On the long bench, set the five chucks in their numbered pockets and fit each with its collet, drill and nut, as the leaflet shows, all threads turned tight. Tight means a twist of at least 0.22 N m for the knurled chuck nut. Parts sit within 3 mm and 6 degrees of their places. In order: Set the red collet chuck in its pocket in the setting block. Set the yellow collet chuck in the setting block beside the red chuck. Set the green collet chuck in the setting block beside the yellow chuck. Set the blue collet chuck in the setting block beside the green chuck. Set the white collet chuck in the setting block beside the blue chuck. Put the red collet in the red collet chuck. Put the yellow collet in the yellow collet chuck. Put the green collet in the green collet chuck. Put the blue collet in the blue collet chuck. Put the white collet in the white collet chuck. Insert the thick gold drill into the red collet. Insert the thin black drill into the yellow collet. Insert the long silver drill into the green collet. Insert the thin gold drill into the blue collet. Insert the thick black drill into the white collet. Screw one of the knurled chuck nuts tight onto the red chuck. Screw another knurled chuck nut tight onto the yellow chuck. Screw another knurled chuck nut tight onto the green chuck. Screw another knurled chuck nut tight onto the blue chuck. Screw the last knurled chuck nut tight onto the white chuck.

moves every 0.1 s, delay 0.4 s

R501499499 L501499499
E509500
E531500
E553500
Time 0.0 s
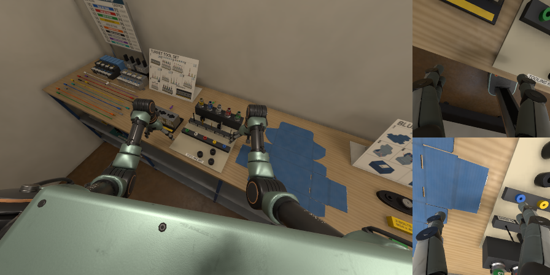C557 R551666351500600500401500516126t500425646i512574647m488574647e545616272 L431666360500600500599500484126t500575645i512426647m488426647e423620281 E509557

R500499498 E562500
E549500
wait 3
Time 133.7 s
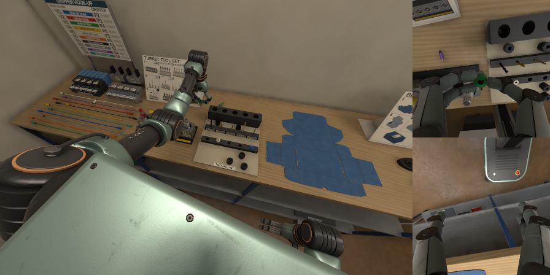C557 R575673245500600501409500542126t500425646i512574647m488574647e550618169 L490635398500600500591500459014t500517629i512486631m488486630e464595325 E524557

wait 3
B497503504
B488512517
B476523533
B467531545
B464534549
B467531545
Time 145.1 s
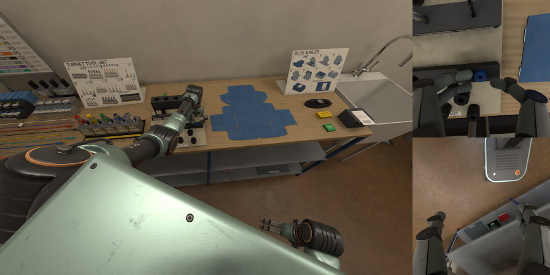C557 R575673245500600501409500542126t500425646i512574647m488574647e550618169 L484674392500600500600500497028t500523630i512478631m488478631e459607317 E524557

hold
hold
hold
hold
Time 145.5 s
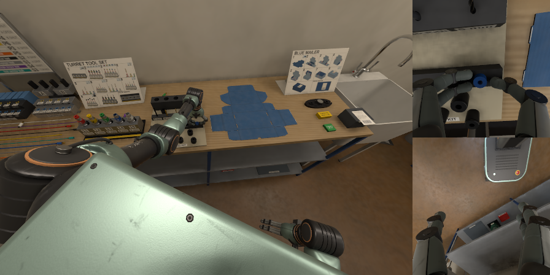C557 R575673245500600501409500542126t500425646i512574647m488574647e550618169 L484676392500600500600500497027t500523630i512478631m488478631e459606317 E524557

Lt500495500i500505500m500505500
hold
Li500505500m500505500
Lt500497500i500505500m500505500
Li500505500m500505500
Lt500497500i500505500m500505500
Lt500502500i500499500m500502500
Lt500499499i500501499m500501499
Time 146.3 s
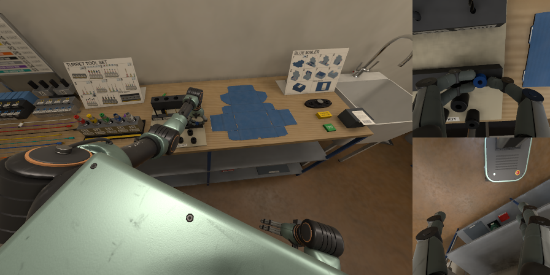C557 R575673245500600501409500542126t500425646i512574647m488574647e550618169 L484676392500600500600500497018t500518630i512483631m488483631e459606317 E524557

Lt500497497i500502498m500502498
Lt500497498i500502499m500501499
L500495499t500498499i500502499m500502499
L500489499
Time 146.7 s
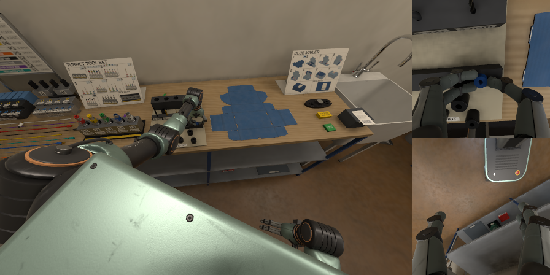C557 R575673245500600501409500542126t500425646i512574647m488574647e551618169 L484676392500600500600500497015t500518630i512486631m488486631e459606317 E524557

L500485499
L499485499
L499488498
L498492499
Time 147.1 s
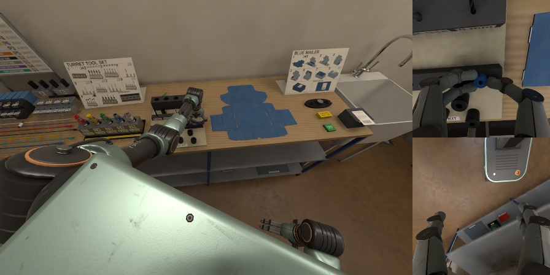C557 R575673245500600501409500542126t500425646i512574647m488574647e551618169 L484675392500600500600500497013t500517629i512486630m488486630e459606317 E524557

L497494499
L494495499
L487493498
L478489497500501500500
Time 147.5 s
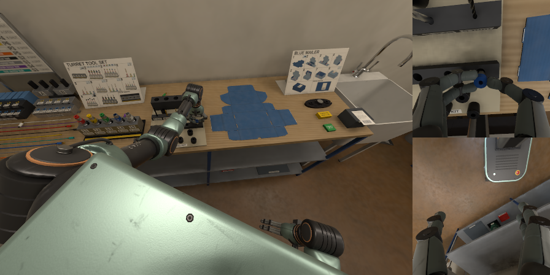C557 R575673245500600501409500542126t500425646i512574647m488574647e550618169 L484670392500600500600500497013t500517629i512486630m488486630e458607316 E524557

L468485496t500498500i500503500m500503499
L457481495
L452479495499501500500i500502499
L451477495
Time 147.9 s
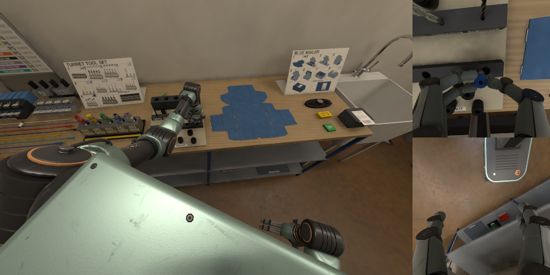C557 R575673245500600501409500542126t500425646i512574647m488574647e550618169 L480668392500600500600500497013t500517629i512486630m488486630e456608316 E524557

L451477495t500497499
L452478495500501500500i500502499
L451478495
L451477495
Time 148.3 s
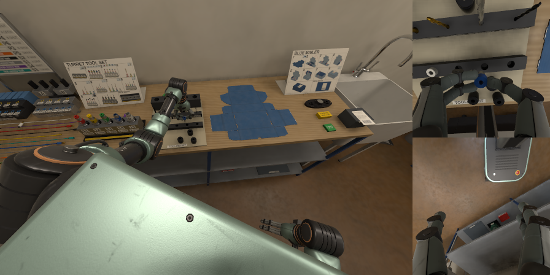C557 R575673245500600501409500542126t500425646i512574647m488574647e551618169 L462660390500600500600500495013t500517629i512487631m488487631e443610314 E524557

L451477495500501500500
L452477495
L453478495
L454478495499501500500
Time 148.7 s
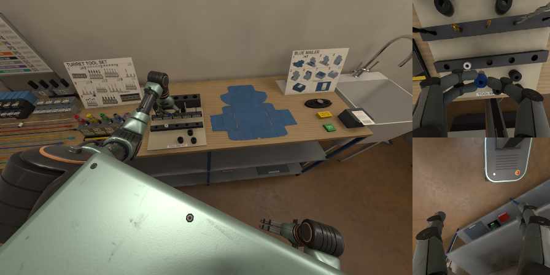C557 R575673245500600501409500542126t500425646i512574647m488574647e551618169 L442651389500600500600500494013t500517629i512487631m488487631e425608313 E524557

L459480496
L466483496
L476488497
L485492497
